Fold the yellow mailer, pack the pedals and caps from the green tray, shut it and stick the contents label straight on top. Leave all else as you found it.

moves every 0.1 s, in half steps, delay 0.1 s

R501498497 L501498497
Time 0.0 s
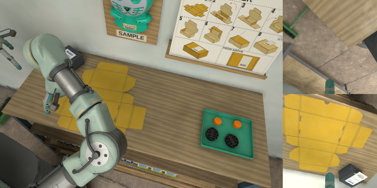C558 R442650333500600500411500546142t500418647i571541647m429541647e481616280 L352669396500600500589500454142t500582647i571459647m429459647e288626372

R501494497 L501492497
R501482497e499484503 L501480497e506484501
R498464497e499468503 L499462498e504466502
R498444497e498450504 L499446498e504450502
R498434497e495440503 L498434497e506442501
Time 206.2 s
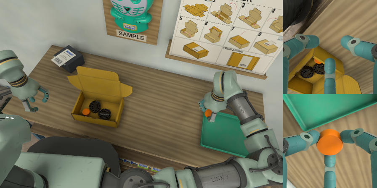C558 R577691347512599503408512464032t500475646i521512646m480511646e590636277 L398679347500600500413500549036t500526647i523487647m477487647e330619330

R363500501501494497500
R363500501501494497500e479500575
R363498501502494496500
R365498503501496494500
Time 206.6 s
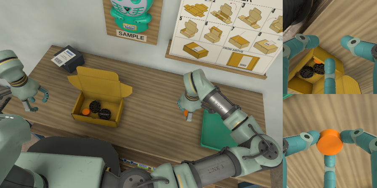C558 R556691347514599504409514461032t500475646i521512646m480511646e588637285 L398679347500600500413500549036t500526647i523487647m477487647e330618330

R366498502501496494500
R366500502501496494500i490492495
R365498503501494494500
R363500501501494494500
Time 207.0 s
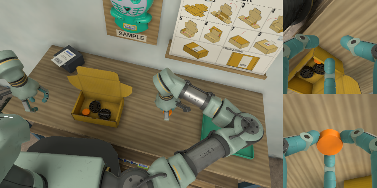C558 R532691348518598505411518459032t500475646i522512646m480511646e581637302 L398679347500600500413500549036t500526647i523487647m477487647e330618330

R363498501501494494500
R365500500501496494500
R366498502501496494500e389488608 Le501502502
R366500502500496496500e383486600
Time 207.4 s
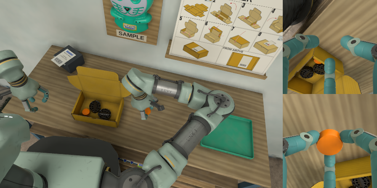C558 R506692348522597507413522456032t500475646i522512646m480511646e561638328 L398679347500600500413500549036t500526647i523487647m477487647e330618330

R366498502501494494500e373480592
R368502505e368482579 Le501502502
R381504521501494494500e375484565
R399514542501494494500
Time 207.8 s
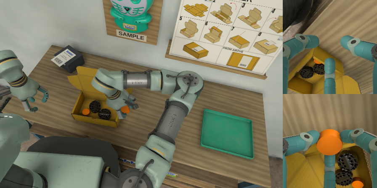C558 R485692349524597508415525454032t500475646i522512646m480511646e544635340 L398679347500600500413500549036t500526647i523487647m477487647e330618330

R426524566501494494500
R448528578502496496500
R471520559
R488508529
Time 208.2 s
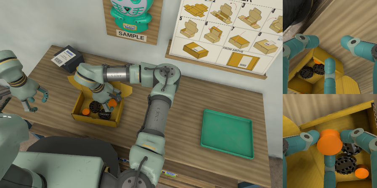C558 R471697362528596509417529451032t500475646i522512646m480511646e524635347 L397679347500600500413500549036t500526647i523487647m477487647e330619330

R499500506
hold
hold
hold
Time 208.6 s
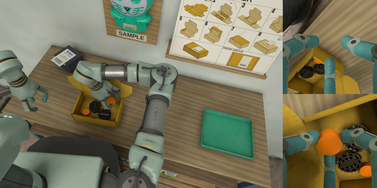C558 R471697363528596509417529451032t500475646i522512646m480511646e524635347 L398679347500600500413500549036t500526647i523487647m477487647e330619330

hold
R505498497
hold
R505498497
R503498498
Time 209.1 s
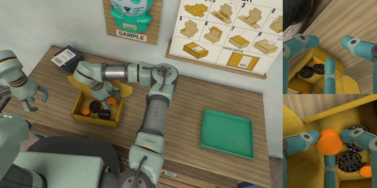C558 R471697363528596509417529451032t500475646i522512646m480511646e524635347 L397679347500600500413500549036t500526647i523487647m477487647e329619330

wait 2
R502540499
R503580501500498500500
R503600498
R502582499t500509497i491492496
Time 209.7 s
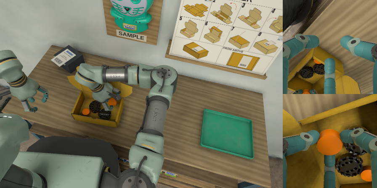C558 R471706363528596509418528451032t500475646i522512646m480511646e524643347 L397679347500600500413500549036t500526647i523487647m477487647e329619330

R502556499e496532498
R501538497e493516500
R503518498
R502506496i490492495m508494496
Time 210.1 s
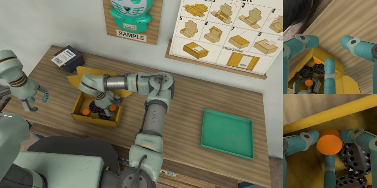C558 R471716363528596509418529451032t500475646i522511646m480511646e523647347 L398679347500600500413500549036t500526647i523487647m477487647e330618330

hold
hold
hold
Rt500505498i495496498m504497498
Rt500501500i500500501m500500501
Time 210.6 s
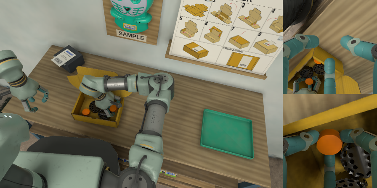C558 R472717363528596509418529451032t500475646i522511646m480511646e523647347 L397679347500600500413500549036t500526647i523487647m477487647e330619330

Rt500498500i501501500m499501500
Rt500497500i502501500m498501500
Ri502501499m498501499
Rt500498500
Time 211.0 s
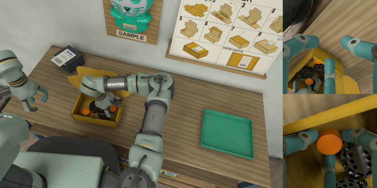C558 R472717363528596509418529451037t500472646i524513646m479512646e523647347 L397679347500600500413500549036t500526647i523487647m477487647e330619330

Rt500499500i501501500m497502500
Rm497502500
R502484499t500499500i501501501m497502501
R502460499i501501501
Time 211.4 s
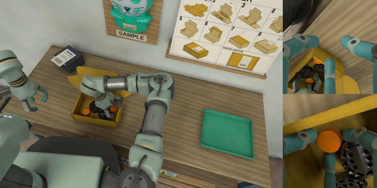C558 R472717363528596509418529451041t500471646i525514646m476514646e523647347 L397679347500600500413500549036t500526647i523487647m477487647e330619330

R502424499
R501394497i500501500
R511384479498500508500
R526396448492500521500
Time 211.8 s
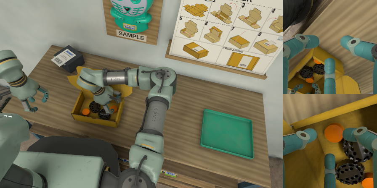C558 R471704363527596510418528451044t500470646i526515647m474515646e524639347 L398679347500600500413500549036t500526647i523487647m477487647e330619330

R547414416486500535500
R556426401484500543500
R550440414487500536500
R533462444492500524500
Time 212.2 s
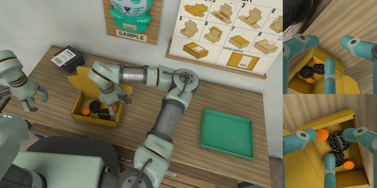C558 R478688350507600503414508449044t500470646i526515647m474515646e540634341 L398679347500600500413500549036t500526647i523487647m477487647e330619330

R513482473495500510500
hold
hold
hold
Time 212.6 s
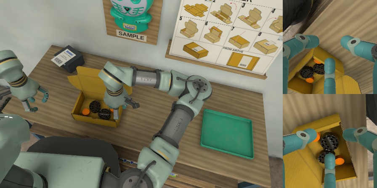C558 R481685345500600500414500449044t500470646i526515647m474515646e549636336 L398679347500600500413500549036t500526647i523487647m477487647e329619330

hold
hold
hold
hold
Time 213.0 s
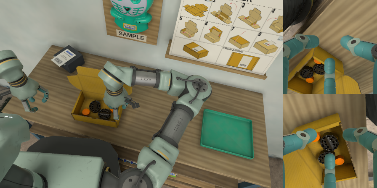C558 R481685345500600500414500449044t500470646i526515647m474515646e549636336 L398679347500600500413500549036t500526647i523487647m477487647e330619330

L503498498
hold
hold
hold
B500500499
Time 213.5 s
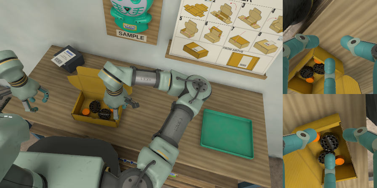C558 R481685345500600500414500449044t500470646i526515647m474515646e549636336 L398679347500600500413500549036t500526647i523487647m477487647e330619330

B497505489
B493514471
L500496496 B489523453
B487527445
